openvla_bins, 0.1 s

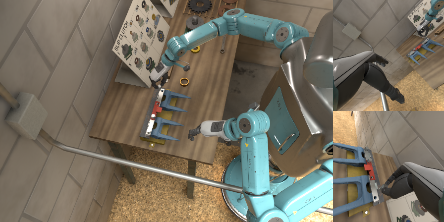R -32 -119 1513, 5 48 88, -89 42 -19, 1, tips 15 36 124, 16 60 125, 7 45 64. L 146 93 1074, 5 48 88, 96 21 -16, 96, tips 15 12 123, 21 -106 124, 4 -107 125. Base. Camera 2256, -5 -48 -88

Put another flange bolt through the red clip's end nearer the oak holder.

126 139 126 126 126 126 0 128 128 128 128 128 128 128 128 128 128 128 128 128 128 128 255 128 128 128 128 128 128 128 128 128 128 128 128
